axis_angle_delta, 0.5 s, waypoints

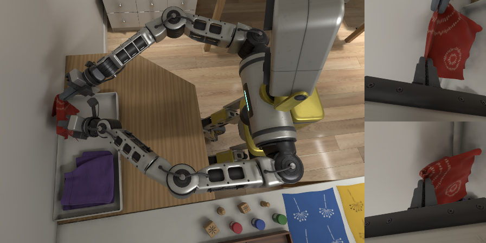R 757 -108 979, 85 35 -39, -41 -3 -91, 3. L 750 1 980, 89 -24 -39, -40 -2 -91, 3. Base. Camera 397 251 1688, -11 -31 -94, -99 8 8

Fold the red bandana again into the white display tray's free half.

right position: 0.0 0.0 0.0; rotation: -0.62 -0.74 -0.25 0.1; gripper: 0.3
left position: 0.0 0.0 -0.1; rotation: -0.07 -0.94 0.34 0.1; gripper: 0.2
base: 0.0 0.0 0.0
